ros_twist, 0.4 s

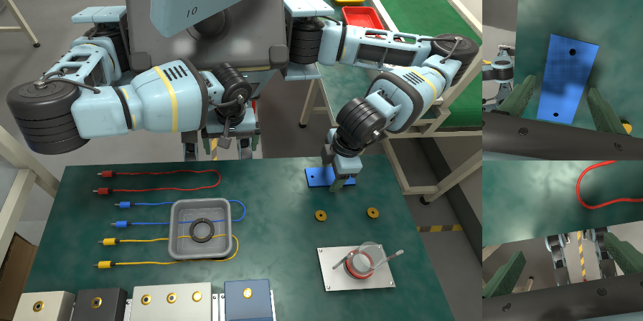R 305 33 47, 0 1 -100, 0 -100 -1, 110. L 394 285 19, 0 0 -100, 100 -5 0, 72. Base. Camera 739 -3 644, -55 8 -83, 11 99 2

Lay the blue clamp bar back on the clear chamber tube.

right_twist: {linear: {x: 0.000, y: 0.000, z: 0.000}, angular: {x: 0.00, y: 0.00, z: 0.00}}
right_gripper: {position: 0.110}
left_twist: {linear: {x: 0.000, y: 0.000, z: -0.009}, angular: {x: -0.01, y: 0.00, z: 0.01}}
left_gripper: {position: 0.072}
cmd_vel: {linear: {x: 0.000, y: 0.000}, angular: {z: 0.000}}
